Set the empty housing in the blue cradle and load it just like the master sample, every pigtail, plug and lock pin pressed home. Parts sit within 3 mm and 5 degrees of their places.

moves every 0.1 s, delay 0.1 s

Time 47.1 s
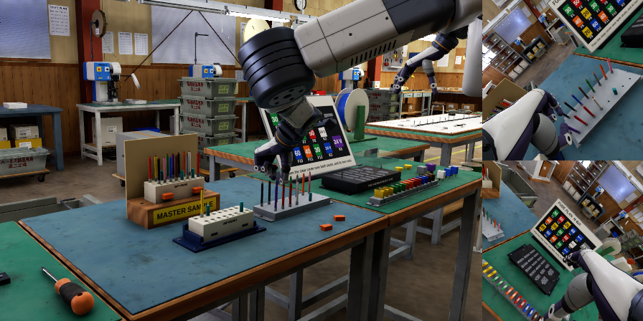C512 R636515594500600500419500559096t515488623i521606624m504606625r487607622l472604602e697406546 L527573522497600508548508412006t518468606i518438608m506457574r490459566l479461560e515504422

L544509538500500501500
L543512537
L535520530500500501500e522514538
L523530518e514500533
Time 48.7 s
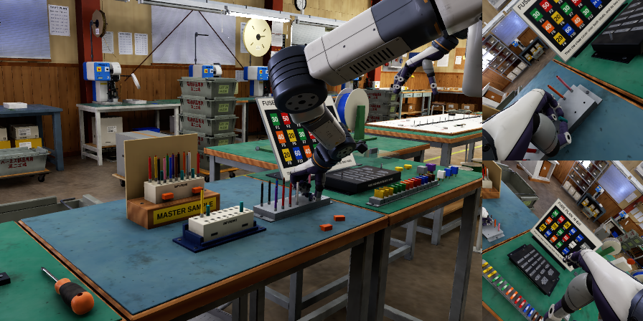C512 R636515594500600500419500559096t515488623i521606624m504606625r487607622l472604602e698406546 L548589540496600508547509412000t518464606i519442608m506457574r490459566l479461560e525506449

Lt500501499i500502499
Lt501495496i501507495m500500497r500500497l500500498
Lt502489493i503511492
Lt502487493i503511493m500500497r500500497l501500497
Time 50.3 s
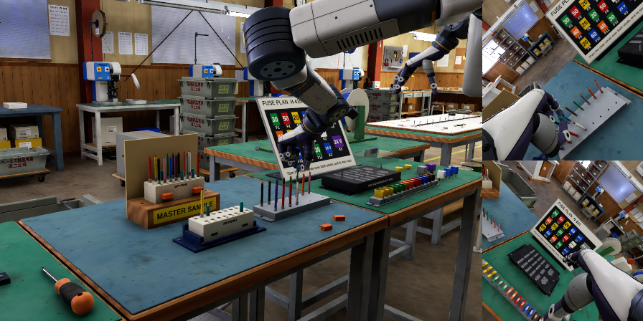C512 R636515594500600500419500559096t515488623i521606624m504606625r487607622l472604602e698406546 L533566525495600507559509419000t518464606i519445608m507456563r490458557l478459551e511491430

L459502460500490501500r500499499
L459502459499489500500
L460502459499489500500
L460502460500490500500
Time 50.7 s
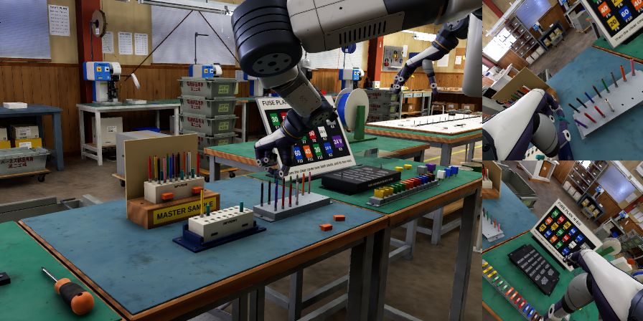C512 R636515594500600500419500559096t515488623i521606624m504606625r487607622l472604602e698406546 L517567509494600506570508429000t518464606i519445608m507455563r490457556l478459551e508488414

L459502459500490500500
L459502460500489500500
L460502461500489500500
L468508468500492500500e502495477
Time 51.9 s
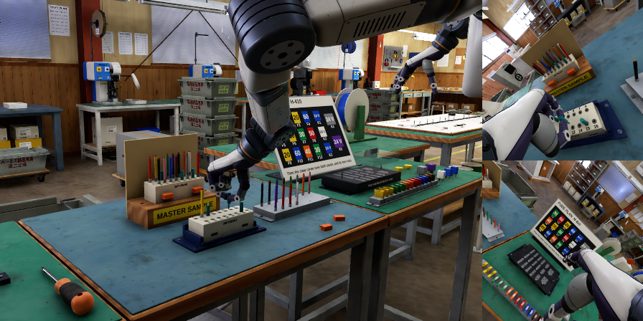C512 R636515594500600500419500559096t515488623i521606624m504606625r487607622l472604602e698406545 L493575485493600504583508445000t518464606i519445608m507455563r490457556l478459551e509488396

L503508496503500496500
L503511495
L502510498
L500507500
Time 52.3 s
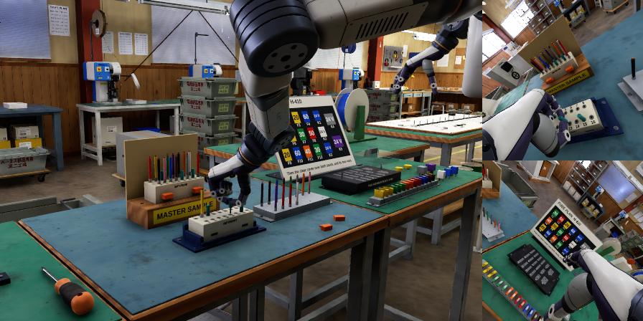C512 R636515594500600500419500559096t515488623i521606624m504606625r487607622l472604602e698406545 L494578483496600507583507445000t518464606i519445608m507455563r490457556l478459551e510489395

hold
hold
hold
L501504500t502483490i504516490e504510496
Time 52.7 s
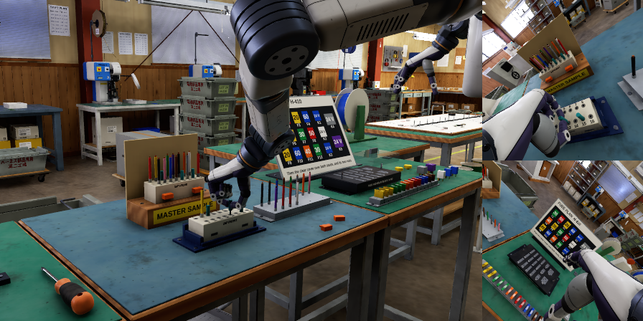C512 R636515594500600500419500559096t515488623i521606624m504606625r487607622l472604602e698406545 L494579484496600507583507445000t518464606i519445608m507455563r490457556l478459551e510490395

L501507500t502481487i504518487e509521491
L500510500500500499500e512526489
L499511499e512525491
L499510499e509518494
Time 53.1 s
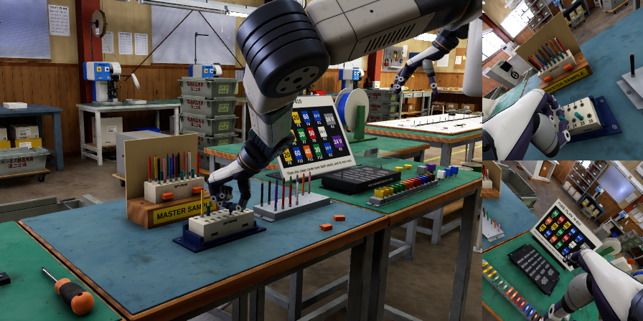C512 R636515594500600500419500559096t515488623i521606624m504606625r487607622l472604602e698406546 L494580484497600507583507445000t517463605i519445607m507455563r490457556l478459551e513495393

L499512499e506513498
L499511499499500499500e503508500
Le501504501
L500502499
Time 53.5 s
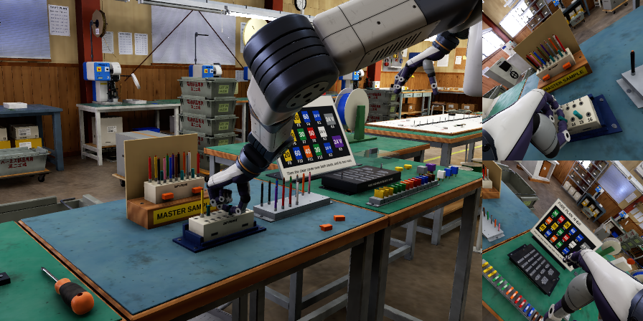C512 R636515594500600500419500559096t515488623i521606624m504606625r487607622l472604602e698406546 L494582484497600507583506445000t517464605i519445607m507455563r490457556l478459551e515500391

L499498500t502485492i503514491
L499497500t501495497i501505497
L499497500500500501500t500501500i500499500
Lt500504501i500497500
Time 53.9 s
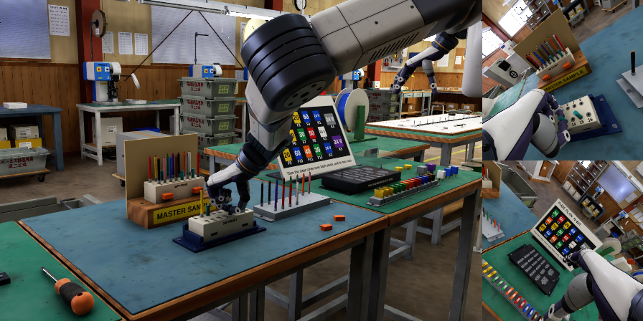C512 R635515594500600500419500559096t515488623i521606624m504606625r487607622l472604602e698406546 L493581484498600507583506445000t517464606i519445607m507455563r490457556l478459551e515500391

Lt500505501i500495500
hold
Lt500500499i499496500m500501503r500501502l500501502
Lt500499499i499497500m500501507r500503503l501503503
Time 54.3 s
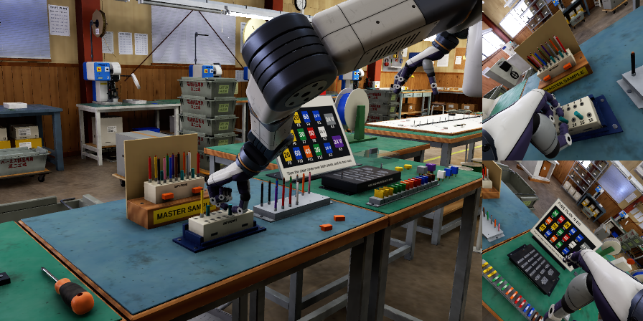C512 R636515594500600500419500559096t515488623i521606624m504606625r487607622l472604602e698406546 L493581484497600507583506445006t517469606i519440607m507456563r490458556l478459552e515500391

Lt500499500m500501509r500502506l501502505
Lr500501504l500501503
Lm500500504l500500502
Lr500500502l500500502
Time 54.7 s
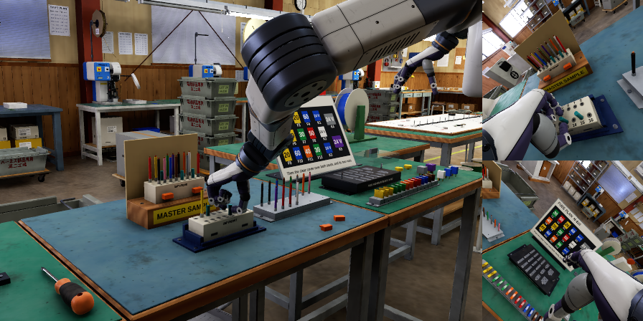C512 R636515594500600500419500559096t515488623i521606624m504606625r487607622l472604602e698406546 L493581484497600507583506445006t517468606i518438607m507457573r490460562l478461556e515500391

Lm499500502r500500502
Lr500500502l501500502
L501494500r500500502l501500502
L501483501r500500502
L508477509r500500502
L520479523
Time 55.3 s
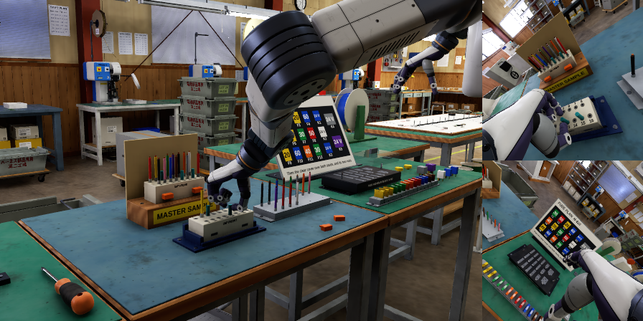C512 R636515594500600500419500559096t515488623i521606624m504606625r487607622l472604602e698406546 L494579484497600507583506445006t517468606i518438607m506457574r490460565l479461559e514498390

L533487536499500501500
L538492542
L539494544499500502500
L539495544
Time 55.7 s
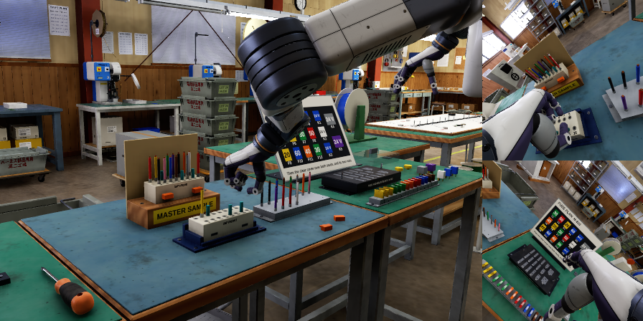C512 R636515594500600500419500559096t515488623i521606624m504606625r487607622l472604602e698406546 L504572495496600506583507445006t517468606i518438608m506457574r490460566l479461559e513501399

L540495543499500502500
L539495542
L535502538e510509547
L526513529e508503540
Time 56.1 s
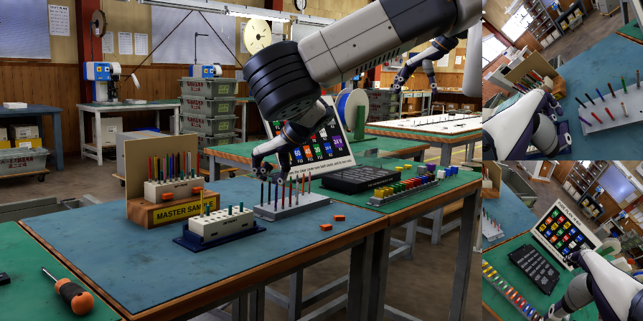C512 R636515594500600500419500559096t515488623i521606624m504606625r487607622l472604602e697406546 L521570514494600505583508445006t517468606i518438608m506457574r490460566l479461559e517507423

L516521518500500501500e506499529
L507521508e503497518
L501515501e501497509
hold
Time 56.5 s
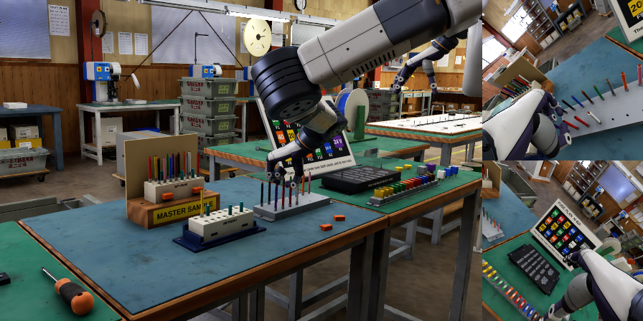C512 R636515594500600500419500559096t515488623i521606624m504606625r487607622l472604602e697406546 L527576521493600505583509445006t517468606i518438608m506457574r490460566l479461559e518507431

hold
hold
hold
Lt500495500i500505500
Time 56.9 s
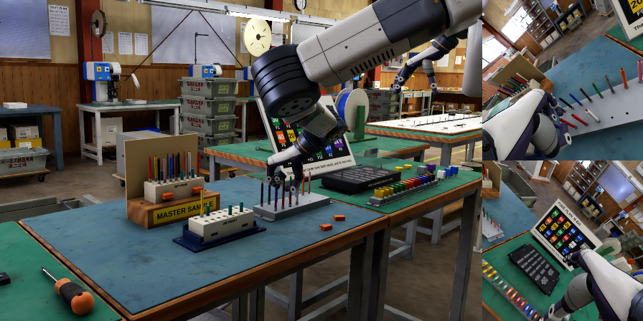C512 R636515594500600500419500559096t515488623i521606624m504606625r487607622l472604602e698406546 L527578521493600505583509445006t517468606i518438607m506457574r490460566l479461559e518506432

L500501499
hold
Li501505500
Li500505500
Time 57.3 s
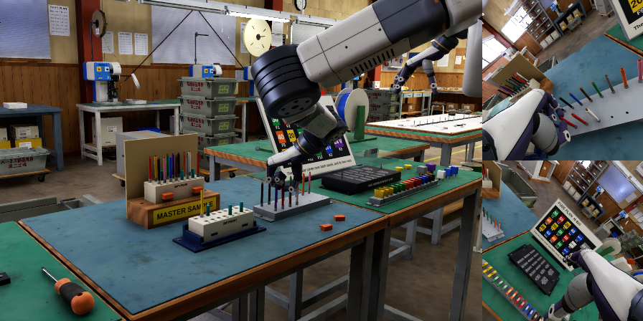C512 R636515594500600500419500559096t515488623i521606624m504606625r487607622l472604602e698406546 L527578520493600505583509445000t517463606i518443608m506457574r490460566l479461559e518507431

Lt500499500
Lt501500499i501502499
Lt501494495i501507495m500499498r500500498l500499498
Lt502488492i503512492m501500497r500500497l500500497
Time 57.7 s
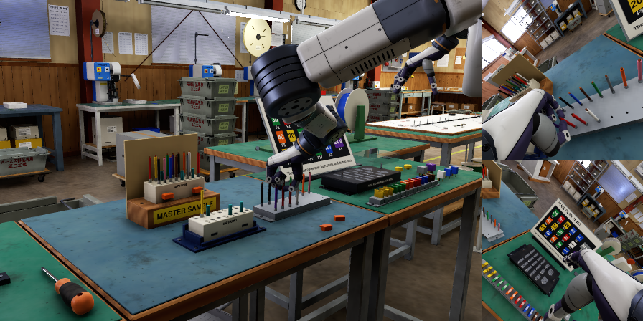C512 R636515594500600500419500559096t515488623i521606624m504606625r487607622l472604602e698406546 L527578520493600505583509445000t517463606i519445608m506457574r490460566l479461559e518507431

Lt502487492i503512492l501500497
L500498500t502486492i503513492m500500497r500500497l501500498
L500490500m500500497r500500497l501499498
L500480500m500500497l500500498
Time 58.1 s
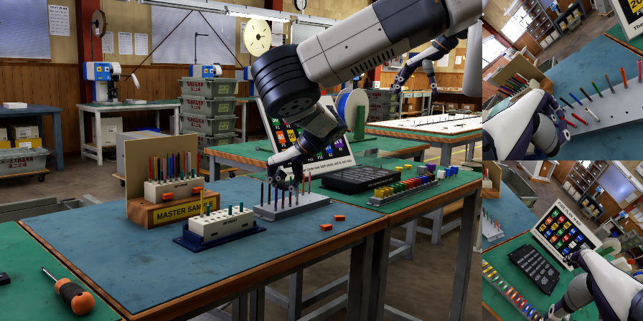C512 R636515594500600500419500559096t515488623i521606624m504606625r487607622l472604602e698406546 L527578520493600505583509445000t518462605i519446607m507457570r490460562l479461556e518506431

L500467501m500500497r500500497l500500498
L499458499t501488493i502511493m500500497l500500498
L491453491t501492496i502507496m500500497r500499497l500499498
L483458480499500500500t501494497i501506497m500500497l500499498
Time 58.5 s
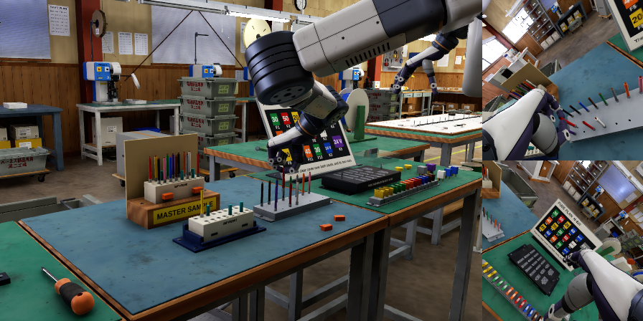C512 R636515594500600500419500559096t515488623i521606624m504606625r487607622l472604602e698406546 L526562519493600505583509445000t518462605i520446607m507457566r490460559l479460553e514499429

L472474468t501492496i500508496m500499498r500499498
L465491459t501490495i500509495m500499498r500499498l500499499
L461502454i502510494m500499499l500499499
L462504456t502491495i502508495m500499499r499499499
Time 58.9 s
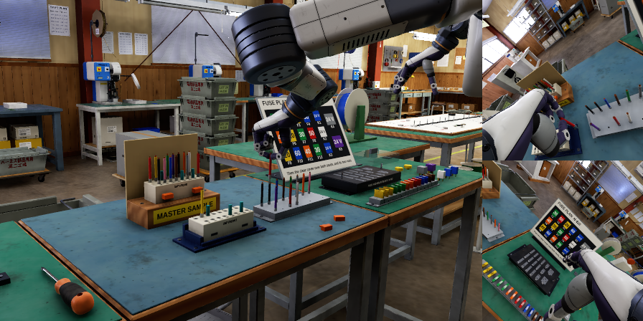C512 R636515594500600500419500559096t515488623i521606624m504606625r487607622l472604602e698406546 L515556507493600504583509445000t517462606i519446608m507456563r490459557l478459551e510493417

L468509462t501494497i501506497r499499499
L476515471r500498499
L486519483i500506496
L494518493i501506497r500499500
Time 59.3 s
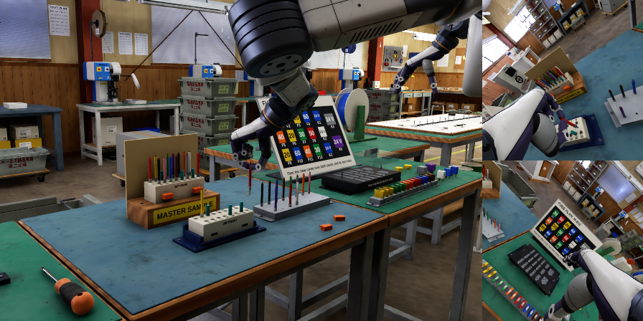C512 R636515594500600500419500559096t515488623i521606624m504606625r487607622l472604602e698406546 L503561493493600505583508445000t517462606i519446608m507455563r490457555l478458551e510490398

L499511499
hold
hold
hold
L500506500500500499500
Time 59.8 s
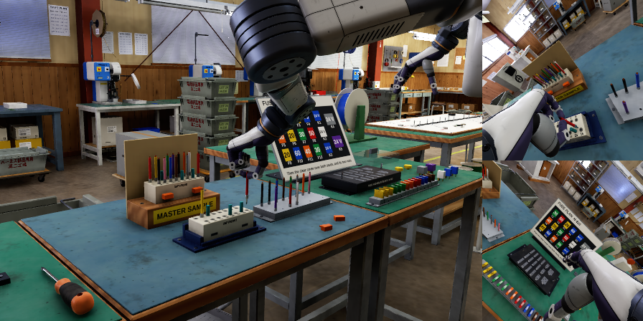C512 R636515594500600500419500559096t515488623i521606624m504606625r487607622l472604602e698406546 L503564492493600505583508445000t517463606i519446608m507455563r490457556l478458551e510491398

L499511500500500498500
L499513499
L499511499
L500506500
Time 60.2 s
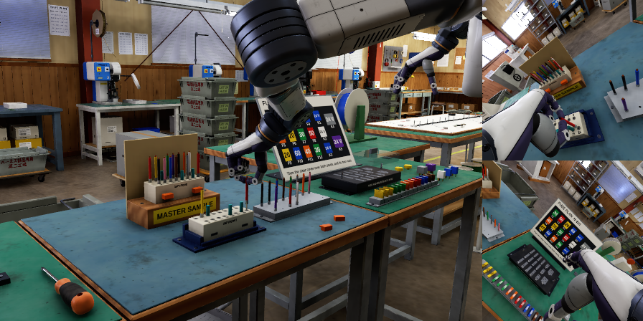C512 R636515594500600500419500559096t515488623i521606624m504606625r487607622l472604602e698406546 L503568492495600504583507445000t517462606i519446608m507455563r490457556l478458551e511493399

hold
Lt501493497i501507496
Lt501494497i501506496
L500501500
L500503500t502490495i502509494m500500501
L500506500i502510494
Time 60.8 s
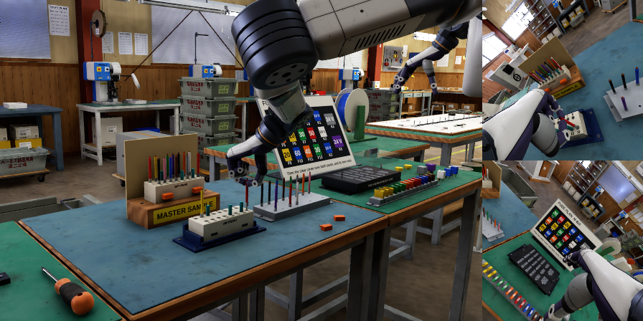C512 R636515594500600500419500559096t515488623i521606624m504606625r487607622l472604602e698406546 L503568492495600505583507445000t517462605i519446607m507455563r490457556l478458551e511493399

L500509500t502488494i502511493
L501511499t502486493i502513492
L500511499t502484491i502515490m500500499
L500512499t503483489i503516488
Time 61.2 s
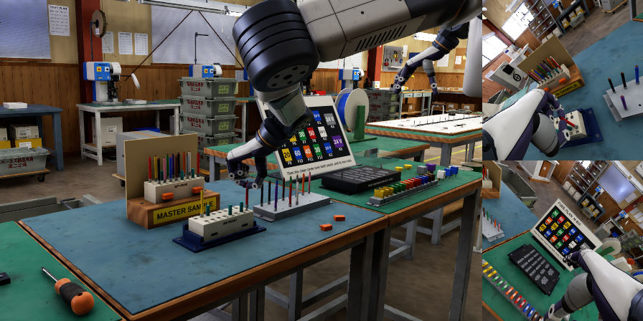C512 R636515594500600500419500559096t515488623i521606624m504606625r487607622l472604602e698406546 L503570492494600505583507445000t517462605i520446607m507455563r490457556l478458551e511494399

L500512499t504481488i503518487
L500510500
L500505499
L500500500
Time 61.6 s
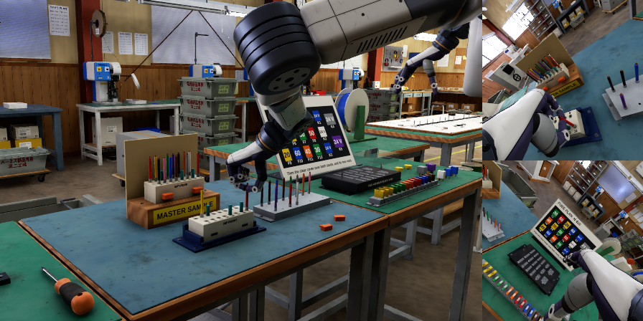C512 R636515594500600500419500559096t515488623i521606624m504606625r487607622l472604602e698406546 L503572492494600505583508445000t517462605i519446607m507455562r490457556l478458551e511495399

L499498500t502490495i502510495
Lt500500499i500501500
L499498500t500502500i500498500
Lt500504500i500495500
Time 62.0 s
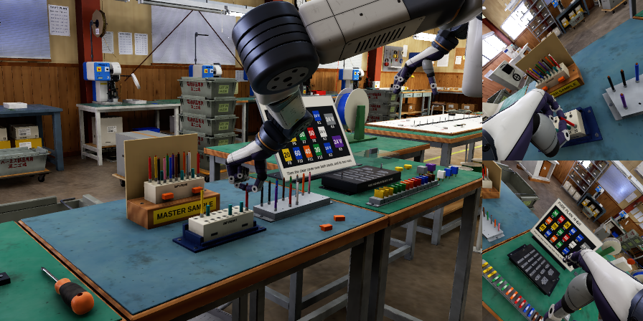C512 R635515594500600500419500559096t515488623i521606624m504606625r487607622l472604602e698406546 L503571492495600504583507445000t517463606i519447607m507455562r490457556l478458551e511495399

Lt500506500i499492500m500501503r500501502l500501501
Li499493500m500501506r500502505l501503503
Lt500502501r500501504l501502505
Lm500500506r500502506
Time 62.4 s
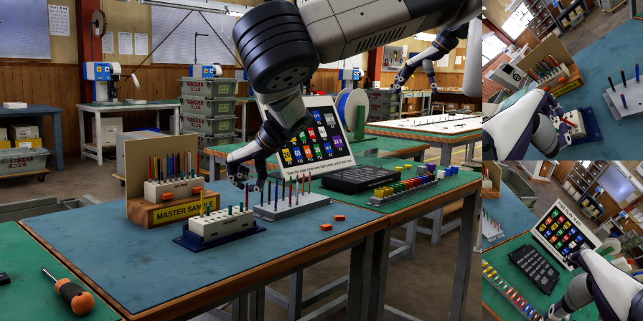C512 R636515594500600500419500559096t515488623i521606624m504606625r487607622l472604602e698406546 L503571492495600504583507445007t517469605i518438607m507456567r490458559l478461553e511495399

Lm500500506r500501505l500500502
Lt501500500r500501504l500500502
hold
Lm499500501r500500502l500500502
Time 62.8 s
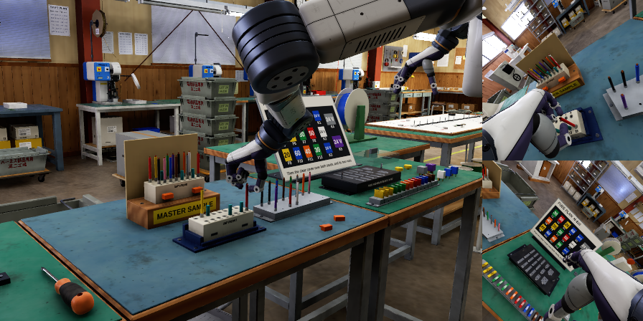C512 R636515594500600500419500559096t515488623i521606624m504606625r487607622l472604602e698406546 L503571492495600505583507445007t517468606i518437608m507456573r490460565l478461557e511495399

hold
L501498500m500500501l501500502
L502488502
L504478505500501500500
L514481517500505500500
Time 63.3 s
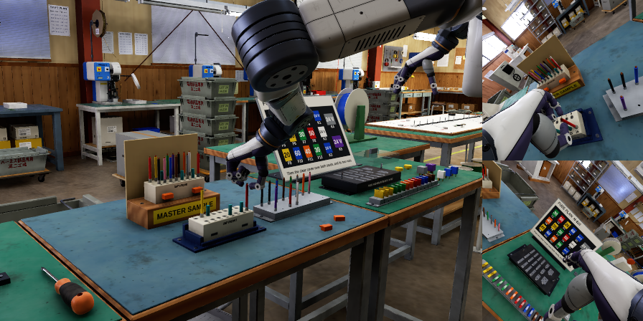C512 R636515594500600500419500559096t515488623i521606624m504606625r487607622l472604602e698406546 L503567493495600505583507445007t518468606i518437608m506456574r490460566l479461559e510493399

L527492529500511500500
L537502540500515500500
L540506544500517501500
L541508546500517501500
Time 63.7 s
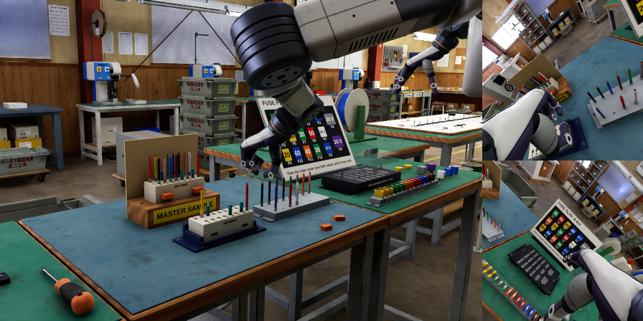C512 R636515594500600500419500559096t515488623i521606624m504606625r487607622l472604602e697406546 L516566507495600506572507431007t518468606i518437608m507456574r490460566l479461559e510495411

L542507545501517500500
L541507545501517500500
L539508543501516500500
L531516534500513501500
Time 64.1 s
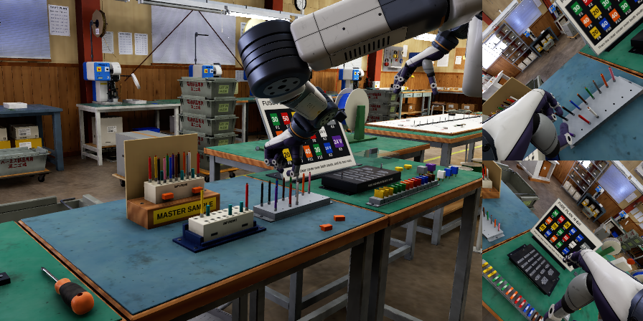C512 R636515594500600500419500559096t515488623i521606624m504606625r487607622l472604602e697406546 L532569524496600507554508416007t518468606i518437608m507456574r490460566l479461559e513499427

L521523522500508500500
L510525510500504500500
L503519503
L500512500
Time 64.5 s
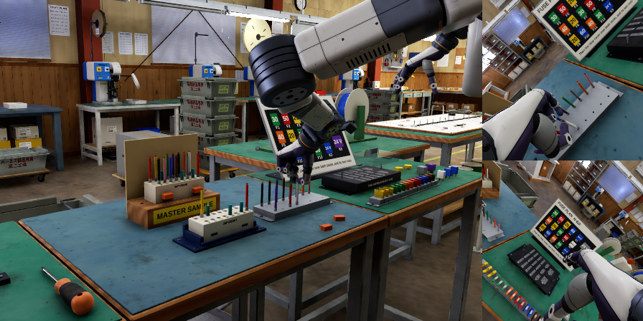C512 R636515594500600500419500559096t515488623i521606624m504606625r487607622l472604602e697406546 L537576531496600507547508412007t518468606i518437608m507456574r490460566l479461559e516502434

hold
hold
hold
hold
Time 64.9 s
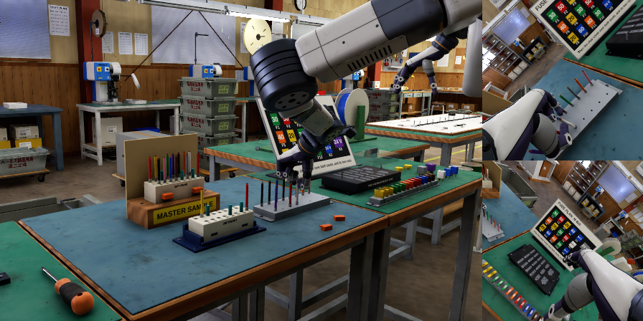C512 R636515594500600500419500559096t515488623i521606624m504606625r487607622l472604602e698406546 L537578531496600507547508412007t518468606i518437608m506456574r490460566l479461559e517504434

Lt500495500i501505500
hold
Li500505500
Li500505500
Li500505500
